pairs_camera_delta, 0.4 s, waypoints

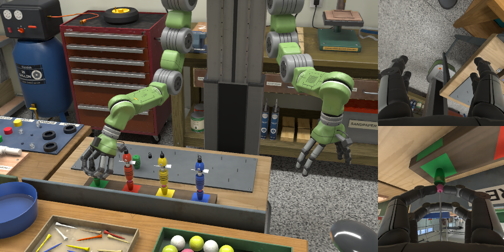R -329 171 1330, -41 91 -1, 73 32 -60, 8, tips 19 -13 131, 18 11 131, -18 6 130, -18 -6 130. L 410 116 1203, 3 87 50, -95 18 -26, 126, tips 18 74 147, 18 -74 147, -18 -74 147, -18 74 147. Base. Camera 871, -2 -87 -50

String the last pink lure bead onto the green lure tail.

R: position x=+0 y=+2 z=+1 grip=+6 thumb thumb_x=+0 thumb_y=-4 thumb_z=+0 index index_x=+0 index_y=+3 index_z=+0 middle middle_x=+0 middle_y=+4 middle_z=+0 ring ring_x=+0 ring_y=-4 ring_z=+0 | L: position x=+0 y=+1 z=+0 | base forward=+0 left=+0 turn_left=+0.0
